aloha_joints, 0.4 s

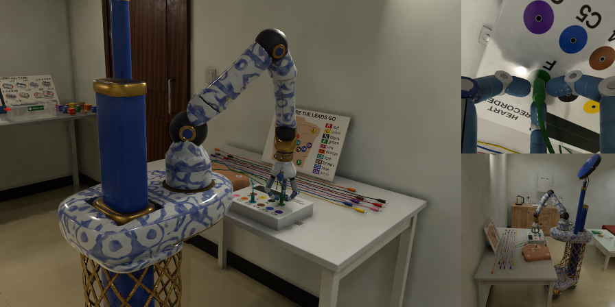R joints 44 38 31 127 -47 26 -64, 404 -104 65, 0 -1 -100, 1 100 -1, 19, tips 0 -17 132, 16 9 132, -15 9 132. Torso joints 590. Base. Camera -685 -889 614, 69 67 -28, 70 -72 3
[0.762, 0.667, 0.538, 2.219, -0.820, 0.454, -1.122, 0.13, 0.000, -0.017, 0.132, 0.016, 0.009, 0.132, -0.015, 0.009, 0.132, 0.590, 0.000, 0.000, 0.000]

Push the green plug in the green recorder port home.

[0.761, 0.668, 0.538, 2.218, -0.820, 0.456, -1.122, 0.05, 0.000, -0.010, 0.133, 0.009, 0.005, 0.133, -0.009, 0.005, 0.133, 0.590, 0.000, 0.000, 0.000]
